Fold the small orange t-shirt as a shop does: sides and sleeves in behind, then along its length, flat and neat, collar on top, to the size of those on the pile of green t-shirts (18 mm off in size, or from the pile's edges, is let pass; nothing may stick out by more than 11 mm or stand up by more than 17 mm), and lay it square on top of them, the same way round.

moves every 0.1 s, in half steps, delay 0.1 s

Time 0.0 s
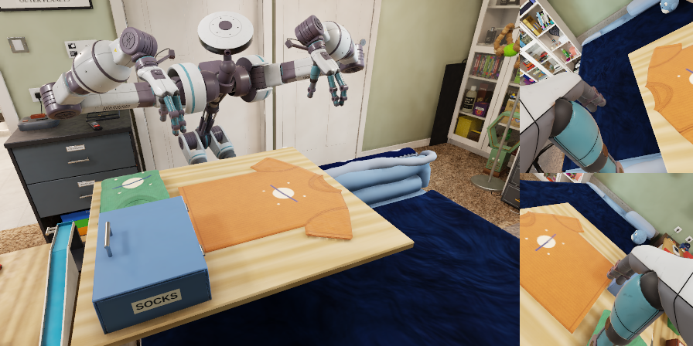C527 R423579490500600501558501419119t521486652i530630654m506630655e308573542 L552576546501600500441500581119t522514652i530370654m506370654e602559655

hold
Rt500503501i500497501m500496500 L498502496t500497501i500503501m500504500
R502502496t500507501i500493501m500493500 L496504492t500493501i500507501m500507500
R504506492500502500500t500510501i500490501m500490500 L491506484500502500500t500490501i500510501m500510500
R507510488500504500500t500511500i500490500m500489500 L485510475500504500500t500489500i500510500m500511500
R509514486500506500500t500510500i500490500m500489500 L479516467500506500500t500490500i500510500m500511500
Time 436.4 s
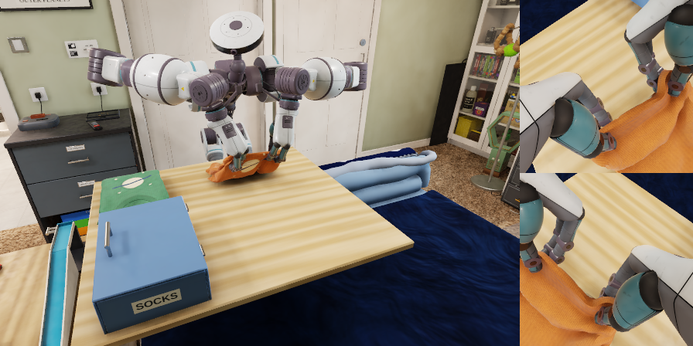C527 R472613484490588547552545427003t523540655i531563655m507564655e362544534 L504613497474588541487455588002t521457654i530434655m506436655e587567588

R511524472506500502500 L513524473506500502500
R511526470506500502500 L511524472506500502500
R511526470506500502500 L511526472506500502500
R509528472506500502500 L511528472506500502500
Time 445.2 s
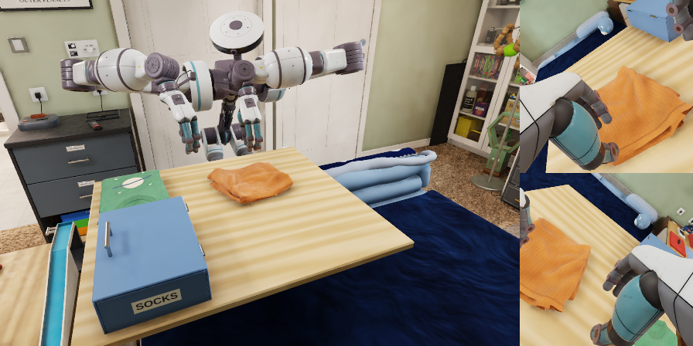C527 R432599496497600506550507413062t521517653i530599654m506599654e317555565 L482611518500600498464501593031t522467652i530416654m506415654e581549587

R468500495500498502500 L474530499t499504501i500498501m500499501
R478500497 L474532499498498498500e475506479
L476534499i500498500m500499500
L478536499498500498500
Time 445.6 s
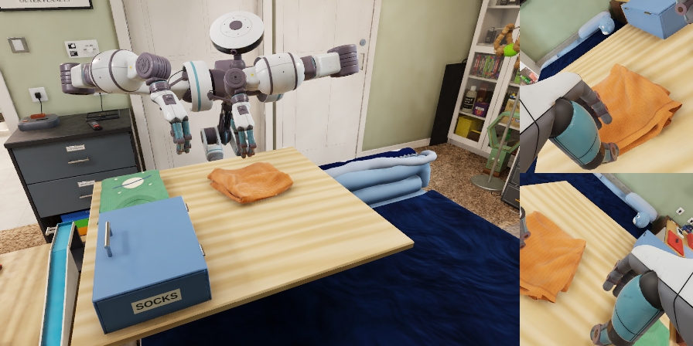C527 R426599495496600506550507414062t521517653i530599654m506599654e314559568 L476617518502600497462504593035t521470653i530415655m506414655e575551582

L480540499
L482542499496500500500
R500500500 L484538499e485518485
L488534499498500500500e486508489
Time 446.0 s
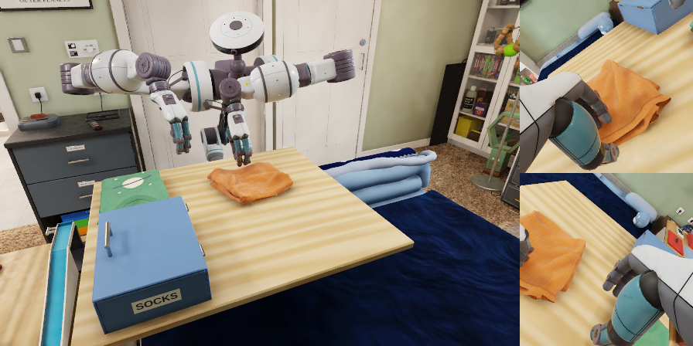C527 R426599495496600506550507414062t521517653i530599654m506599654e314559569 L472625518502600495462506592036t521470653i530414654m506414654e571555578

L492524500e490508492
Re500502498 L496514500
L498506500
hold
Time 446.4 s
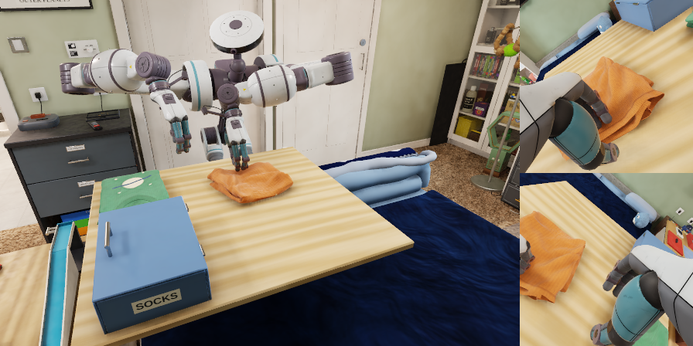C527 R426599495496600506550507414062t521517653i530599654m506599654e314559568 L471630517502600494462506592036t521470653i530414654m506414654e569556576

hold
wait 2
L500502500
L500504498
L500506498
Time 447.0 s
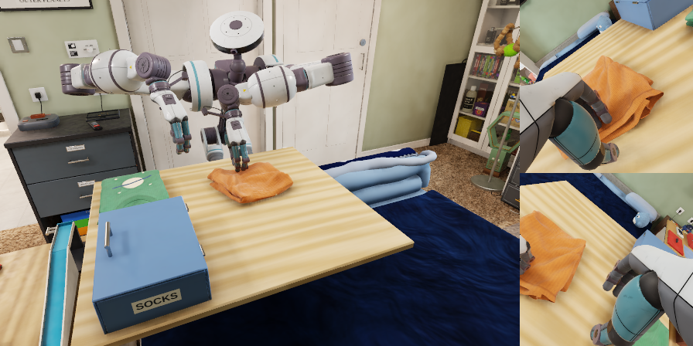C527 R426599495496600506550507414062t521517653i530599654m506599654e314560568 L471630518502600494462506592036t521470653i530414654m506414654e569557576

L500506500
L500506500
L500504500
L500504500
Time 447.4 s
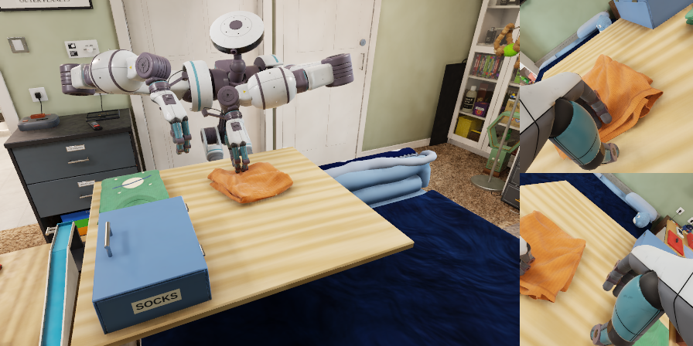C527 R426599495496600506550507414062t521517653i530599654m506599654e314560568 L471631517502600494462506592036t521470653i530414654m506414654e569558576

L500506500
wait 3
Lt500497500i500503500m500503500
Lt500495500i500505500m500504500
Lm500504500
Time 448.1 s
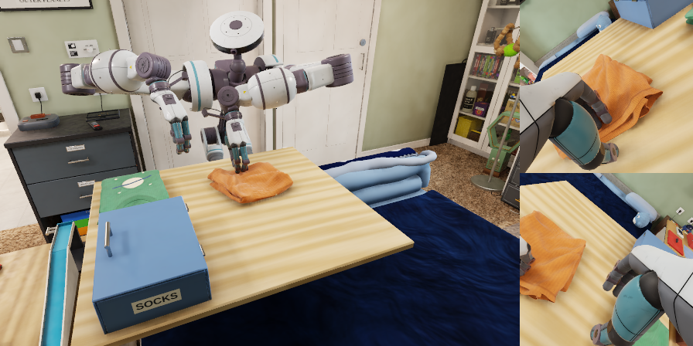C527 R426599495496600506550507414062t521517653i530599654m506599654e314560568 L471631517502600494462506592034t521470653i530415655m506415654e569558576

Lt500495500i500505500m500504500
Lt500495500i500505500m500504500
Li500505500m500504500
Lt500494500i500505500m500504500
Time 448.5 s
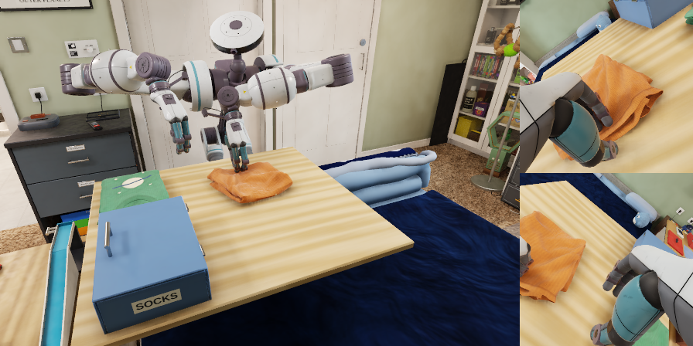C527 R426599495496600506550507414062t521517653i530599654m506599654e314560568 L471631517502600494462506592025t521466653i530421655m506420654e569558576

Lt500494500i500505500m500504500
L502504500t500494500i500506500m500504501
Lt500494500i500506500m500504501
Lt500494500i500506500m500505500
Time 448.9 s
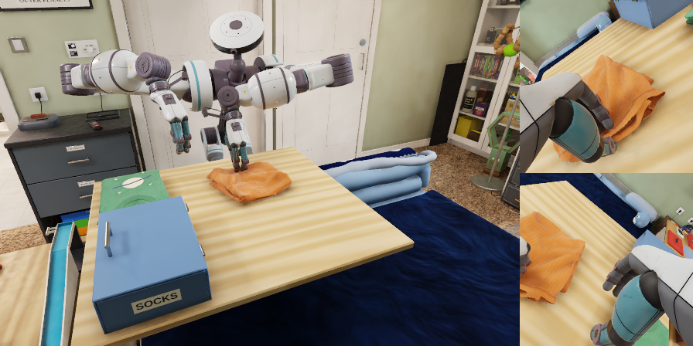C527 R426599495496600506550507414062t521517653i530599654m506599654e314560568 L471631517502600494462506592014t521460654i530427655m506425655e569558576

L500506500t500494500i500507500m500506500
Lt500494500i500507500m500506500
Lt500494500i500508499m500505500
L500506502t500493499i500508498m500506499
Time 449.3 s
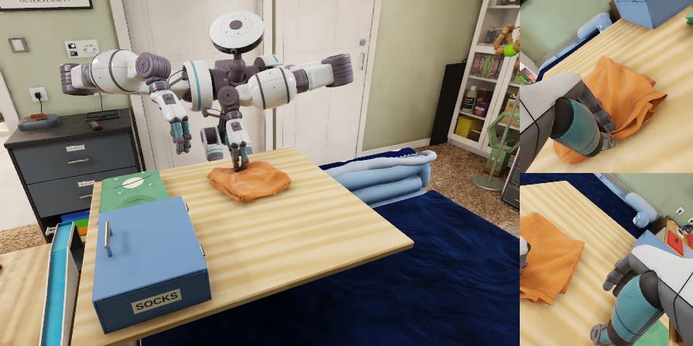C527 R426599495496600506550507414062t521517653i530599654m506599654e314560568 L471631517503600494462507592001t521453654i530433656m506431655e569558576

Lt500493499m500506499
Lt500496499i500504499m500505500
Lt500496499i500504499m500500499
Lt502485495i499511496m500503498
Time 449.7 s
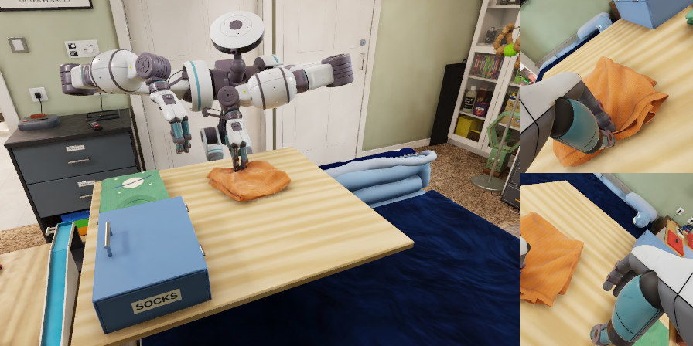C527 R426599495496600506550507414062t521517653i530599654m506599654e314560568 L471631517503600494462507592000t521452654i530435656m506436655e569558576

L500506500500500500500t503474491i499518493m501506497
Lt504467486i499523490m501509496
hold
hold
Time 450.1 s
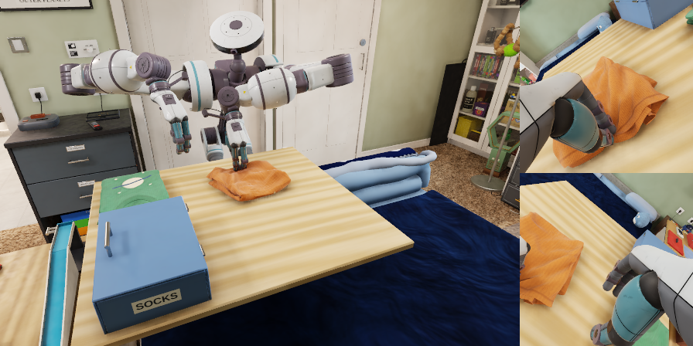C527 R426599495496600506550507414062t521517653i530599654m506599654e314560568 L471631517503600494462507592000t519449654i529437655m506436654e569558576

hold
hold
L500506500
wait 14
L500496498
L502490498502500500500
L502482496504500500500
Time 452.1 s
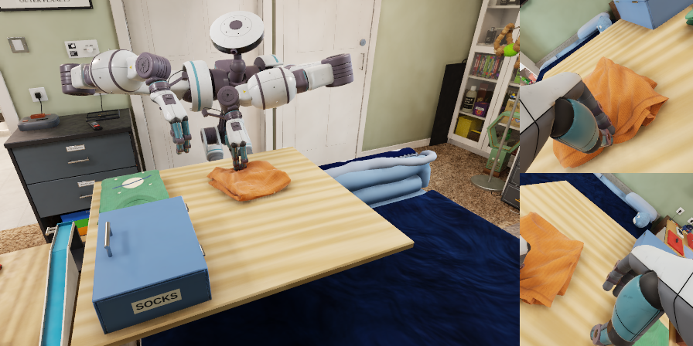C527 R426599495496600506550507414062t521517653i530599654m506599654e314560568 L471631517503600494462507592000t518449653i528437655m506436654e569558576

L502474494504500502500
L502468492
L504470492504500502500
L504470492e506480508
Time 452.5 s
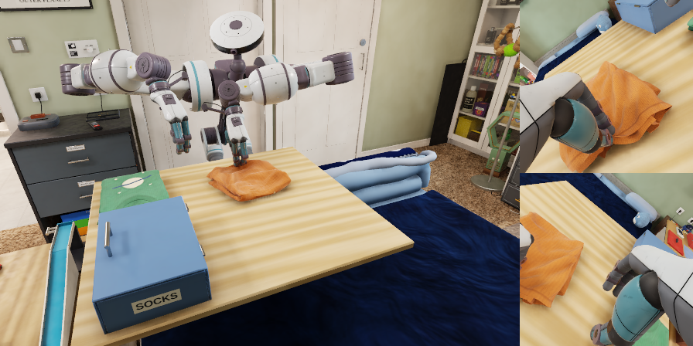C527 R426599495496600506550507414062t521517653i530599654m506599654e314560568 L471625516502600496462504593000t518449653i528437655m506436654e569556577

L504468492504500502500
L502468492
L502472492504500502500
L502476492
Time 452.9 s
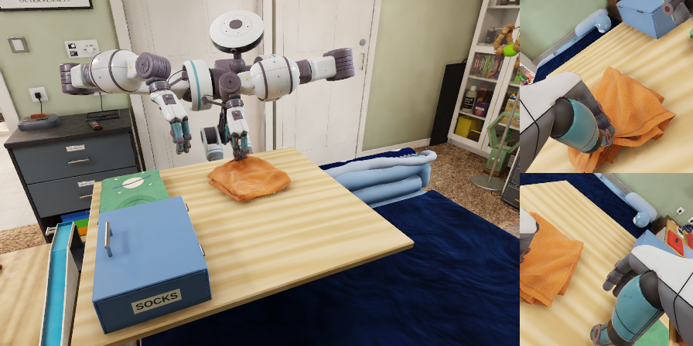C527 R426599495496600506550507414062t521517653i530599654m506599654e314559568 L472619515501600499462501593000t518449653i528437655m506436654e570553578

L502482494502500500500
hold
L500498500
hold
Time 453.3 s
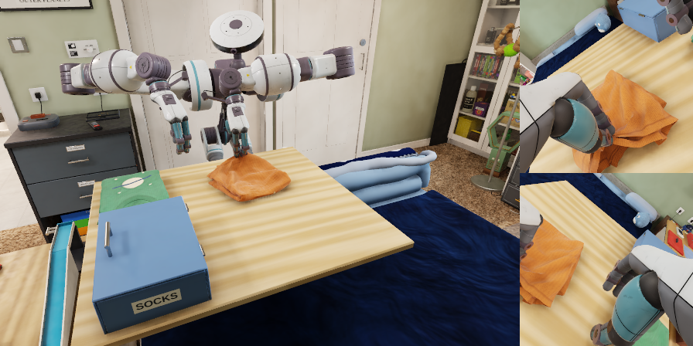C527 R426599495496600506550507414062t521517653i530599654m506599654e314559568 L472616514500600500462500593000t518449653i528437655m506436654e570552579

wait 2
L502494498
L502486494
L504474490
L507464486e500478508
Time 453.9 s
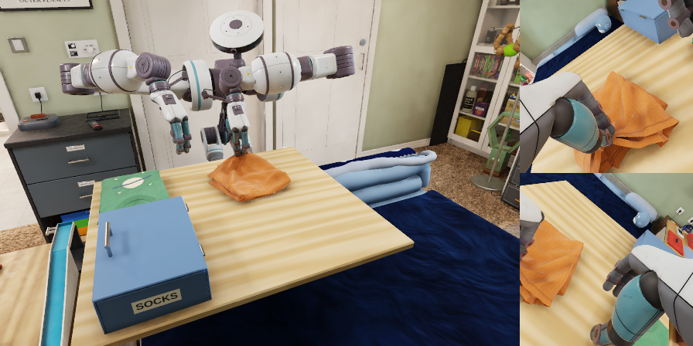C527 R426599495496600506550507414062t521517653i530599654m506599654e314559568 L473614513500600500462500593000t518449653i528437655m506436654e570551579

L509454480e502474510
L511446474e504478510
L513444471e500478508
L516448467e500478508
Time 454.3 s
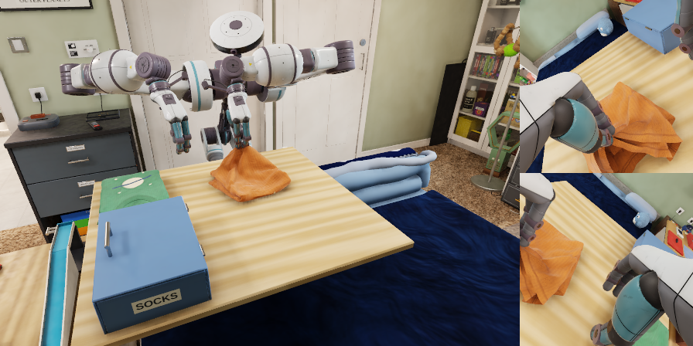C527 R426599495496600506550507414062t521517653i530599654m506599654e314560568 L475604508500600500462500593000t518449653i528437655m506436654e570547580

L516450465
L518456465
L520460461498500500500
L520462459496500500500
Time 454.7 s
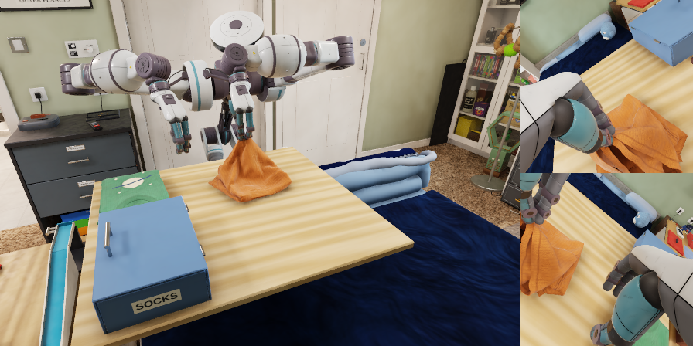C527 R426599495496600506550507414062t521517653i530599654m506599654e314560568 L478594501500600500462500593000t518449653i528437655m506436654e570543582

L522464457
L522466455496502498500e496486504
L524468451494500498500
L524470451494500498500
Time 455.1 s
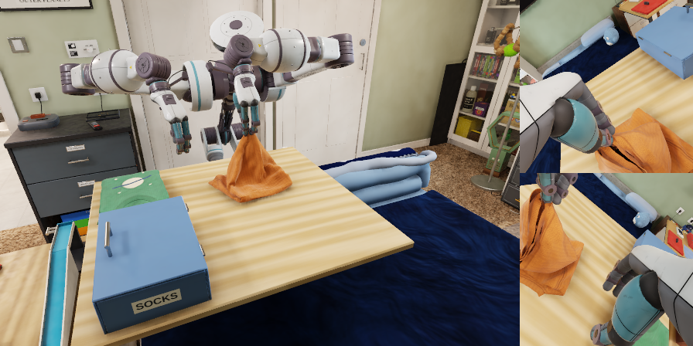C527 R426599495496600506550507414062t521517653i530599654m506599654e314560568 L483586491501600498463502593000t518449653i528437655m506436654e569541582

L526476449494500498500
L526482447494500498500
L526490447494500500500e492498496
L526496447494500500500
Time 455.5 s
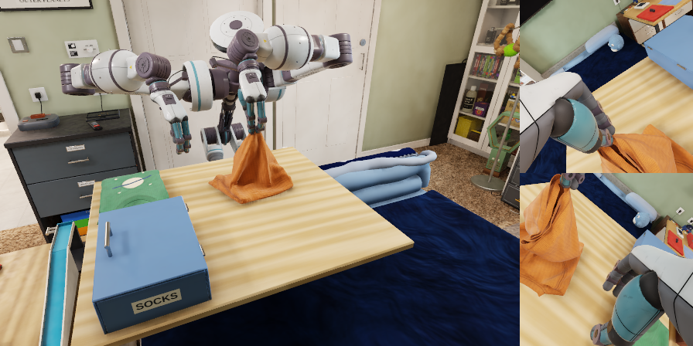C527 R426599495496600506550507414062t521517653i530599654m506599654e314560568 L489581480502600495463506593000t518449653i528437655m506436654e567541581

L526498449494500498500
L524500449494500498500
L524500451492500498500
L522500453492500498500
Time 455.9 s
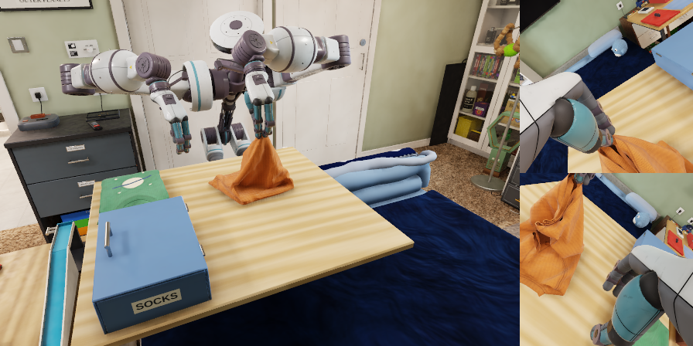C527 R426599495496600506550507414062t521517653i530599654m506599654e314560568 L494581469503600492463509593000t518449653i528437655m506436654e565542579

L522500459494500498500e492504494
L518500465496500498500e492502496
L511500476496500498500e494502496
L507502484e496500498
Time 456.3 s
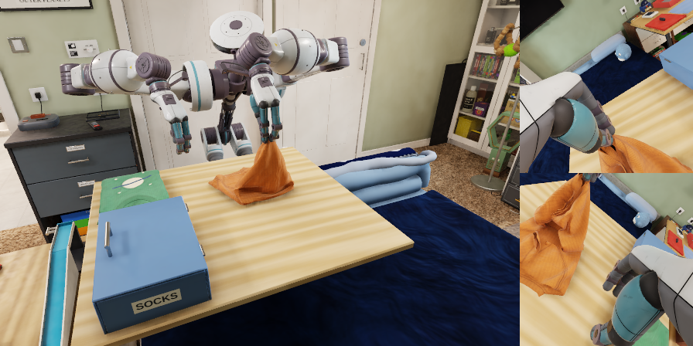C527 R426599495496600506550507414062t521517653i530599654m506599654e314560568 L499581461505599488463513592000t518449653i528437655m506436654e564544578

hold
hold
hold
hold
